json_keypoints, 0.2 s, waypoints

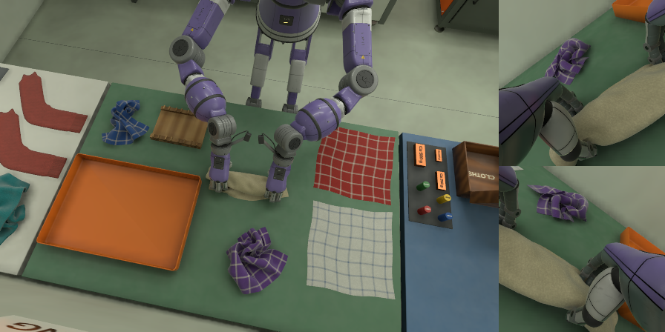R 676 -111 21, -1 3 -100, 100 0 -1, 46, tips 15 15 125, 21 76 128, 4 77 126, -14 78 124. L 676 51 21, -1 -3 -100, -100 0 1, 47, tips 15 -15 125, 21 -76 128, 3 -78 127, -13 -78 123. Base. Camera 992 16 971, -37 -5 -93, -18 98 2
{"right": {"points": [677.5, -115.6, 140.9, 642.6, -111.5, 21.4, 709.0, -111.2, 20.5], "thumb": [15.3, 14.9, 124.7], "index": [21.2, 75.8, 127.6], "middle": [3.7, 76.8, 126.4], "ring": [-14.0, 77.8, 123.7]}, "left": {"points": [677.7, 55.2, 141.0, 642.3, 51.2, 21.5, 709.6, 50.9, 20.6], "thumb": [14.9, -14.6, 124.6], "index": [21.4, -76.2, 127.5], "middle": [3.5, -77.6, 126.9], "ring": [-12.9, -78.3, 122.7]}, "base": [0.0, 0.0, 0.000]}

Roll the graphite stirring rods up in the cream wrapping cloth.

{"right": {"points": [677.5, -115.8, 140.5, 635.7, -112.0, 21.2, 715.8, -111.7, 20.0], "thumb": [15.3, 9.9, 124.7], "index": [21.2, 83.8, 125.6], "middle": [3.7, 83.8, 125.4], "ring": [-12.0, 83.8, 121.7]}, "left": {"points": [677.4, 55.5, 140.3, 636.2, 51.7, 21.0, 714.9, 51.5, 19.8], "thumb": [15.2, -9.0, 124.7], "index": [20.5, -84.2, 125.4], "middle": [3.5, -83.6, 125.9], "ring": [-12.9, -84.3, 121.7]}, "base": [0.0, 0.1, 0.000]}
